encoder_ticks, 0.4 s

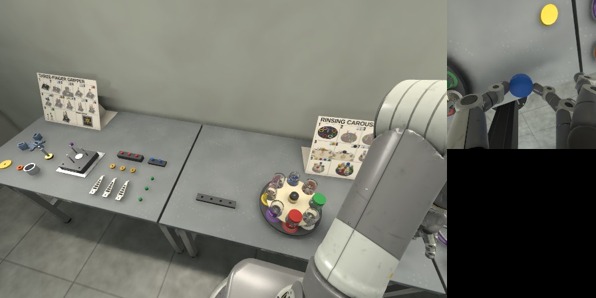R joints 5 35 -47 114 20 53 28, 413 -345 152, 0 -3 -100, -40 -92 3, 43, tips 0 -35 175, 30 108 170, 0 31 178, -30 106 171. Torso joints 747. Base. Camera 16 176 854, 64 17 -75, 25 -97 0
2106,2444,1511,3343,2280,2646,2364,43,0,-35,175,30,108,170,0,31,178,-30,106,171,747,0,0,2048

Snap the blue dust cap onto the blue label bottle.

1982,2350,1549,3383,2173,2641,2293,28,0,-16,170,30,98,175,0,2,168,-30,102,173,747,0,0,2048
